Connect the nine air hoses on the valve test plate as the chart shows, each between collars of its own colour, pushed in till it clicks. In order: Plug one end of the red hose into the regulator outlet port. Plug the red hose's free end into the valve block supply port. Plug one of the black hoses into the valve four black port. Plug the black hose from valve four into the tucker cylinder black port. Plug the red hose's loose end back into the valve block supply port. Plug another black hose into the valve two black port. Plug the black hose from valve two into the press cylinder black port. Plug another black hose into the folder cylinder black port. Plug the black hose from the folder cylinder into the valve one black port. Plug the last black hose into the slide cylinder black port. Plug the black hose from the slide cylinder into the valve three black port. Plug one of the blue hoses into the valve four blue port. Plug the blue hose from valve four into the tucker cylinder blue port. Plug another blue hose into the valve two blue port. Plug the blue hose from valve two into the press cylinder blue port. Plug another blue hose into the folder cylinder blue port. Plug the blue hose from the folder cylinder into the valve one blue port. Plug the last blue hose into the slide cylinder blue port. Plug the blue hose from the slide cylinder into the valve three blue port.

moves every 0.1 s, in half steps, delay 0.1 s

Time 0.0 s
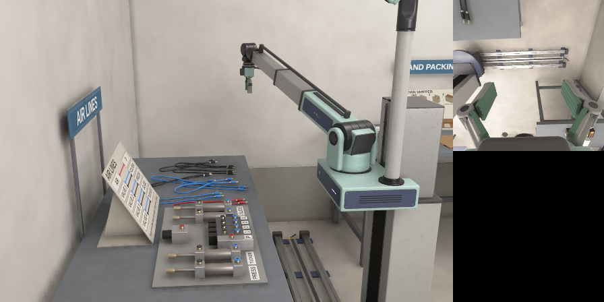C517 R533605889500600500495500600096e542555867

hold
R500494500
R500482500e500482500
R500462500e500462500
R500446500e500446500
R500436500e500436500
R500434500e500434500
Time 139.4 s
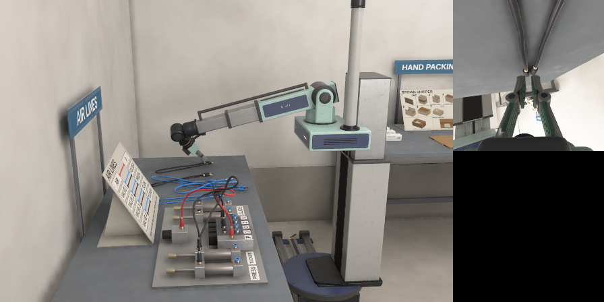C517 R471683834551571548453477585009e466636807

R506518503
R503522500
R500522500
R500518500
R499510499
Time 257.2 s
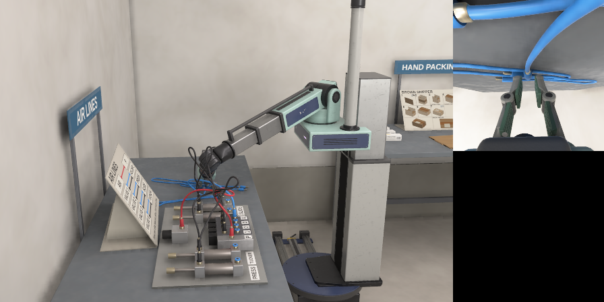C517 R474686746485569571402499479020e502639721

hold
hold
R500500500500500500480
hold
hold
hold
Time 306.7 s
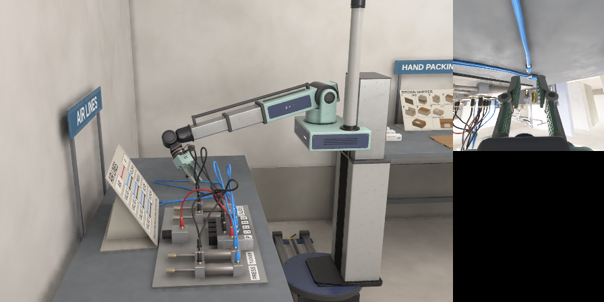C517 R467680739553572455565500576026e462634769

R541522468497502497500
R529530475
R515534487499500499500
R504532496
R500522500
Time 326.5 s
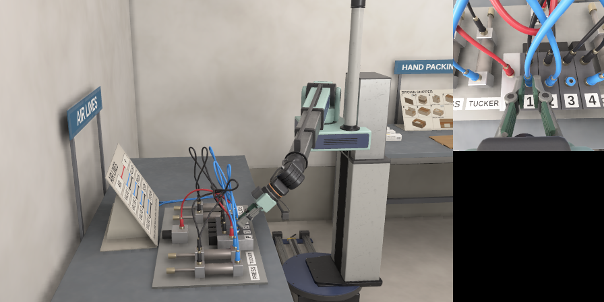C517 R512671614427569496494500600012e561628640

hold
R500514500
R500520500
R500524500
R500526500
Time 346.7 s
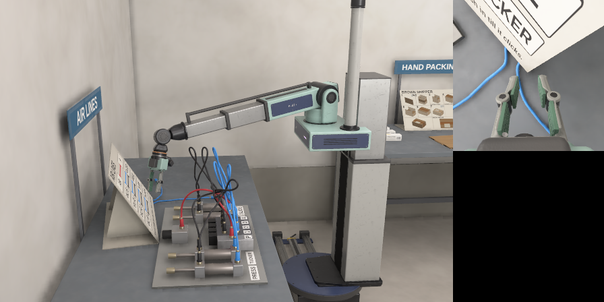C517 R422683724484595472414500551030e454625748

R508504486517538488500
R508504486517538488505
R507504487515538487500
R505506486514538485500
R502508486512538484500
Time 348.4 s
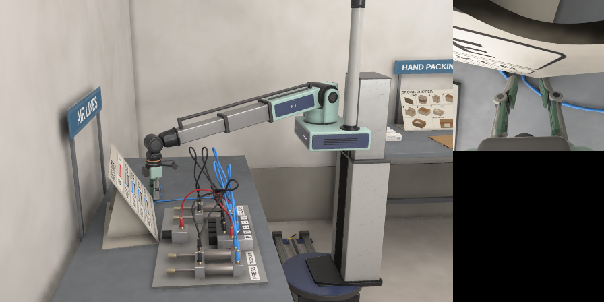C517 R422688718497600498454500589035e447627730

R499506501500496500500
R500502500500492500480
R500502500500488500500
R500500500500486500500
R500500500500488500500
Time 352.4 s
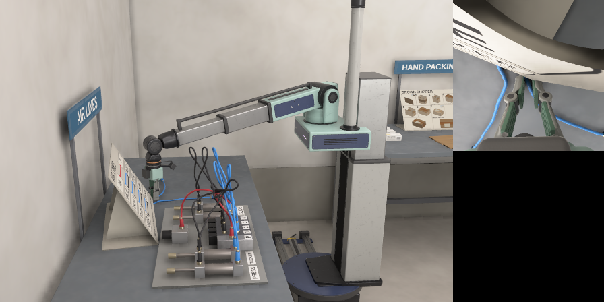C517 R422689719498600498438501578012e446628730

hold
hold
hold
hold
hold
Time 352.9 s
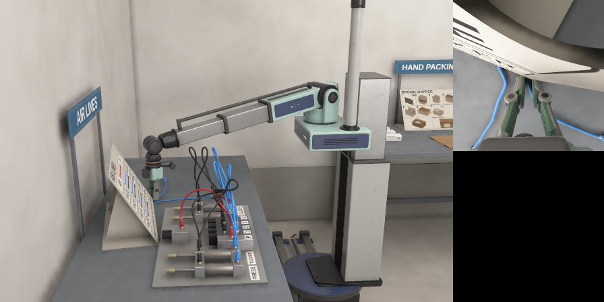C517 R422689719498600498438500578010e446628730

hold
hold
R500500500501500501490
hold
hold
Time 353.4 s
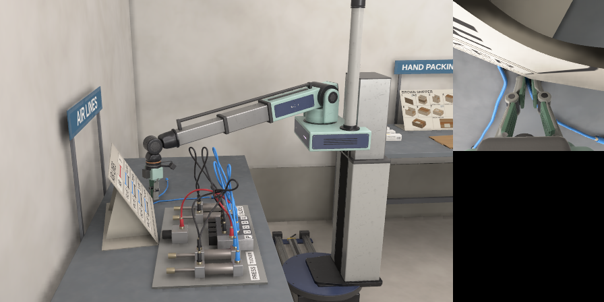C517 R422689719498600498438500578009e446628730

hold
hold
hold
hold
hold
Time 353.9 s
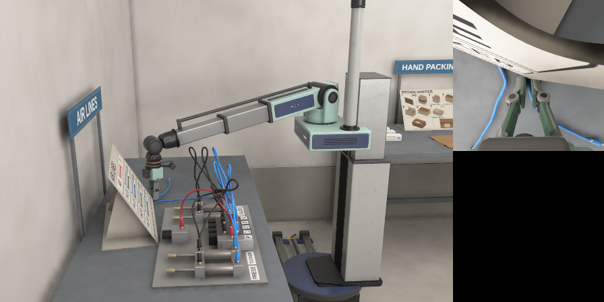C517 R422689719497600498438500578007e446628730

hold
hold
hold
hold
hold
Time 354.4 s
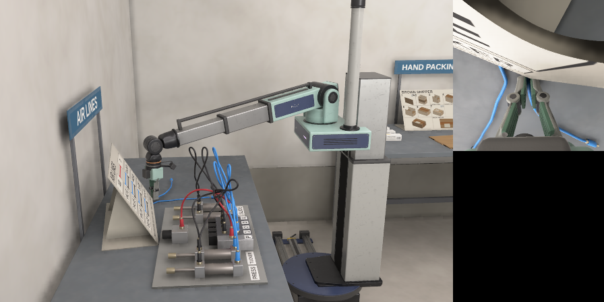C517 R422689719497600498438500578006e446628730

hold
hold
hold
hold
hold
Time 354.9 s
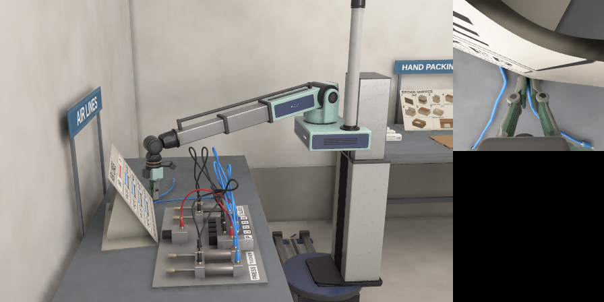C517 R422689719497600498438500578005e446628730

hold
hold
hold
R499500501500490500500
R500500503500482500500
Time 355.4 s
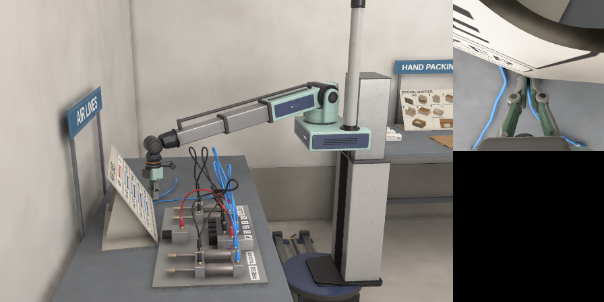C517 R422689719497600498438500578005e446628730

R499500504500474500500
R499500504500472500500
R499500504500472500500
R499500504500476500500
R499500501500492500500
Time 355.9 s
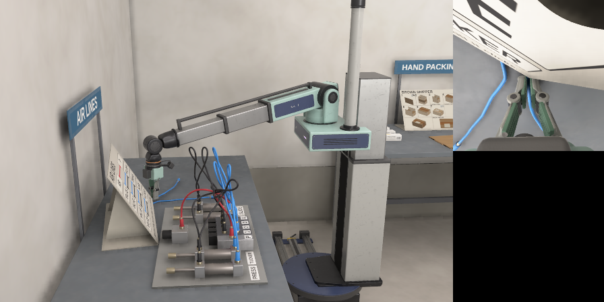C517 R422689719498600497424500565005e446628731

R500500500500508500500
R500500500500520500500
R501500499500526500500
R500500497500528500500
R500500497500528500500
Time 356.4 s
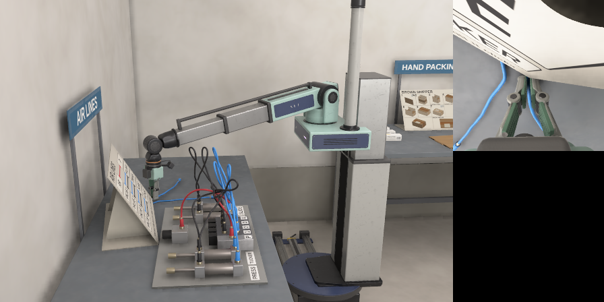C517 R422689720497600497430500571005e446628731

R499500499500520500500
hold
hold
hold
hold
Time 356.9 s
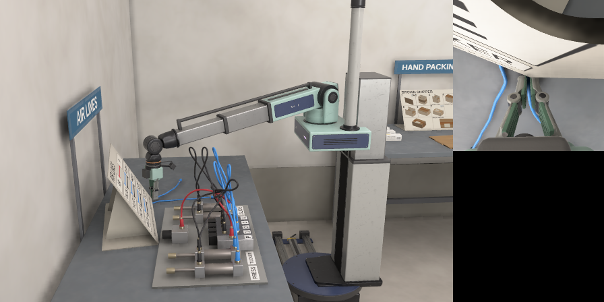C517 R422689719497600498438500579005e446628731

R500500500500512500500
R501500499500524500500
R503500497500534500500
R501500496500538500500
R501500496500540500500
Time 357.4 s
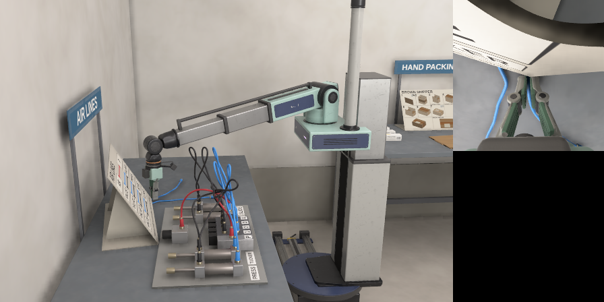C517 R422689719497600498449500586005e446628730

R501500496500540500500
R501500496500540500500
R501500496500538500500
R503500497500538500500
R503500497500540500500
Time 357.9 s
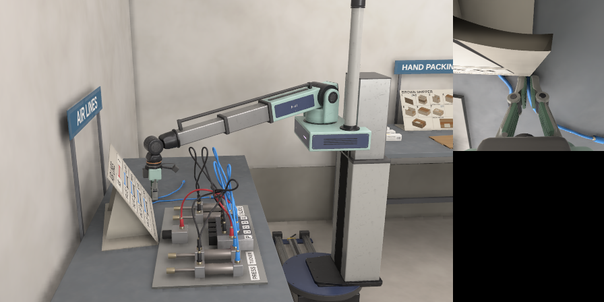C517 R422689718496600499476500597005e447628729

R506500497500540500500
R506500497500542500500
R506500497500542500500
R504500496500542500500
R504500496500542500500
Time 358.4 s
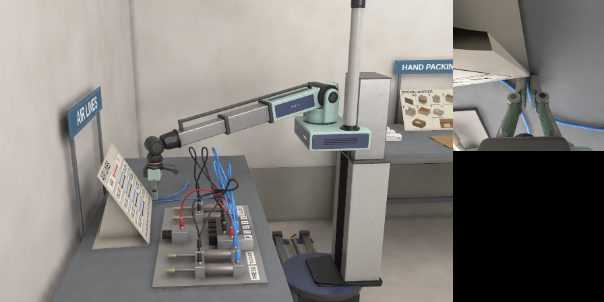C517 R423689717496600500506500600005e448628728

R504500496500542500500
R504500496500542500500
R503500494500542500500
R503500494499544499500
R503500494499544499500
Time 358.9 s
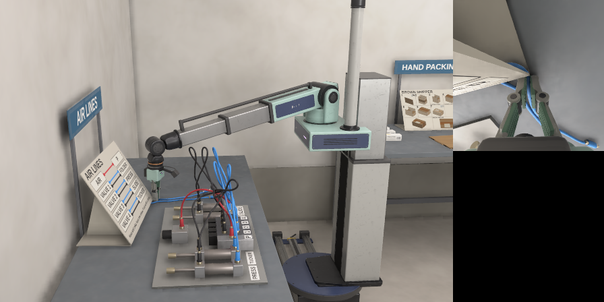C517 R424689716496600502534500594005e449628726

R501500496499534499500
hold
hold
hold
hold
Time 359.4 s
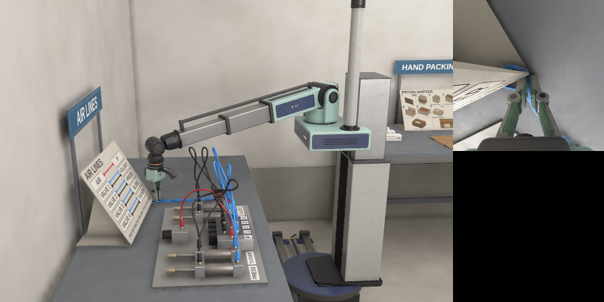C517 R425689716496600502548500588005e449628726

hold
hold
hold
hold
R501500501500484500500
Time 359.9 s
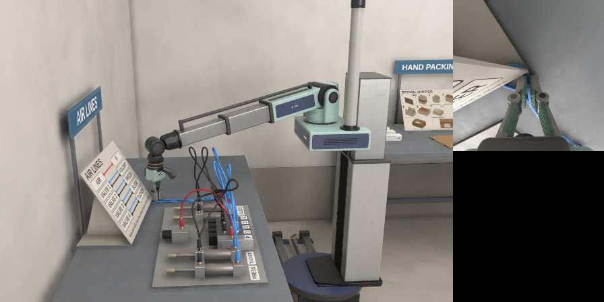C517 R425689716497600502550500587005e449628726

R501500501500468500500
R502500504500456500500
R502500504500454500500
R502500504500454500500
R502500504500454500500
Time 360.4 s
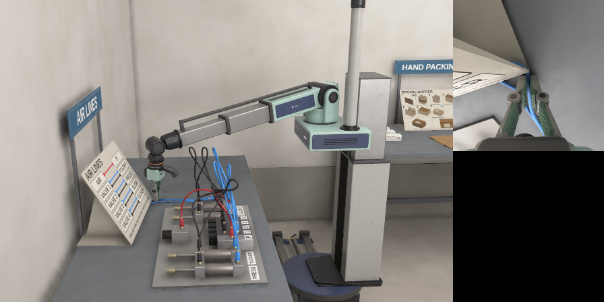C517 R425689716496600501524500597005e449628727

R502500504500454500500
R502500504500452500500
R500500506500452500500
R499500504500452500500
R499500504500454500500
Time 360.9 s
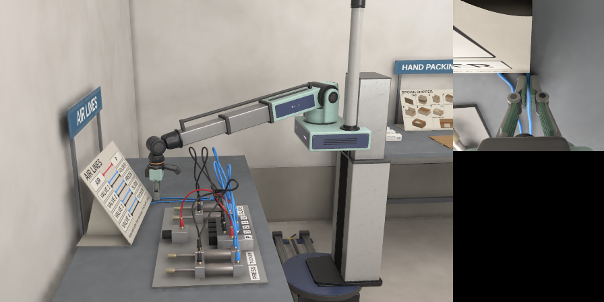C517 R425689717496600500492500600005e449628729

R499500504500454500500
R499500504500454500500
R499500504500454500500
R497500503500454500500
R497500503500452500500
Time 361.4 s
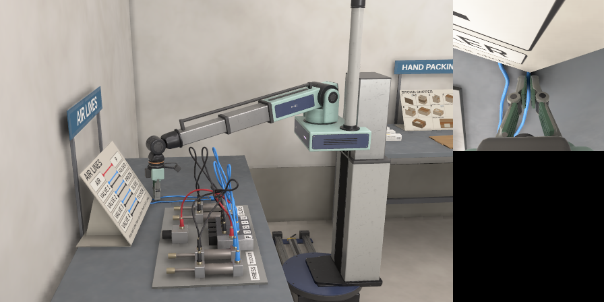C517 R425689718497600498459500591005e449628730

R497500503500452500500
R496500504500452500500
R496500504500454500500
R496500504500454500500
R497500503500454500500
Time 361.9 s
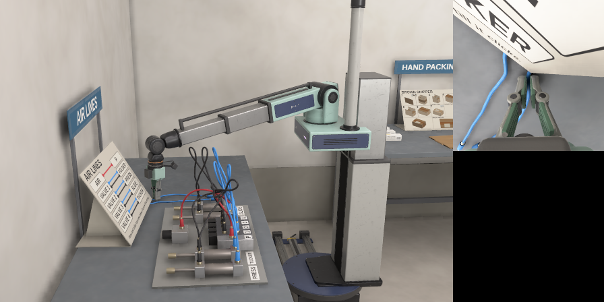C517 R424689719498600497430500572005e448628731

R497500503500452500500
R497500503500452500500
R496500502500452500500
R496500502500454500500
R496500502500456500500
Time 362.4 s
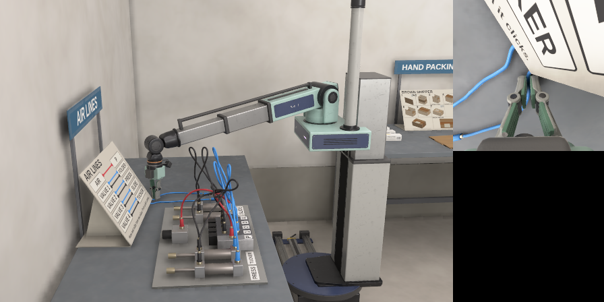C517 R423689720498600497410500543005e447628732

R497500500500468500500
hold
hold
hold
hold
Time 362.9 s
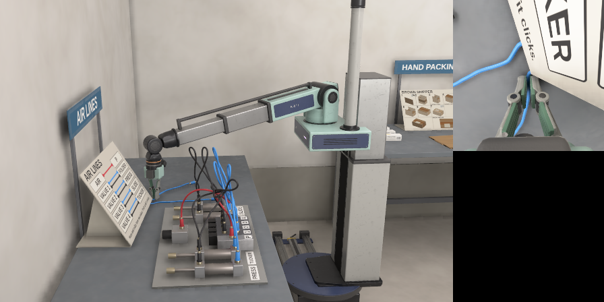C517 R423689720499600497404500527005e446628732

hold
hold
hold
hold
R500500500500484500500
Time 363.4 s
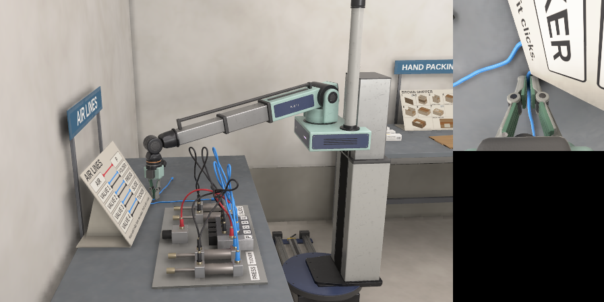C517 R423689720499600497404500527005e446628732

R497500500500468500500
R496500502500458500500
R496500502500454500500
R494500500500454500500
R494500500500454500500
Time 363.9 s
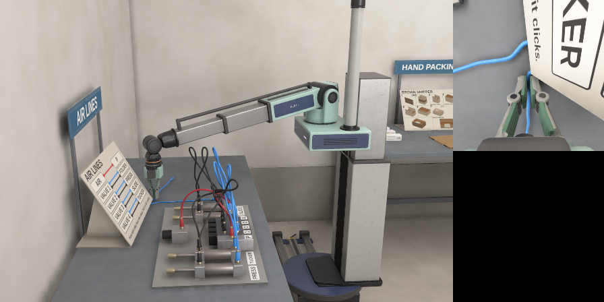C517 R422689720500600496400500503005e445628732

R496500502500456500500
R496500502500460500500
R497500503500462500500
R496500504500464500500
R496500504500464500500
